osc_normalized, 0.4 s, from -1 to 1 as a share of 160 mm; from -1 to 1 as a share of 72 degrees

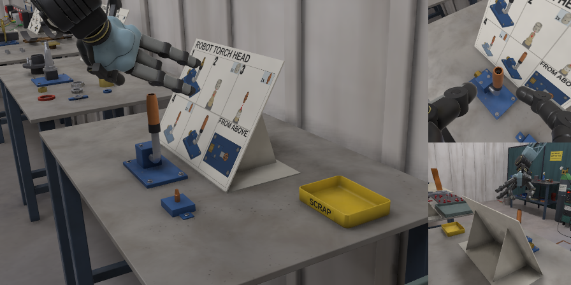R 582 -228 250, 56 51 -65, 68 -74 0, 53, tips 0 -43 176, 30 125 157, 0 33 178, -30 125 157. Camera 195 -1247 486, 45 82 -34, 87 -50 -5

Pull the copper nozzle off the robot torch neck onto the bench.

[0.022, 0.022, -0.038, 0.000, 0.000, 0.000, 0.43, 0.000, 0.019, 0.000, 0.000, -0.002, -0.004, 0.000, -0.016, 0.002, 0.000, -0.002, 0.001]
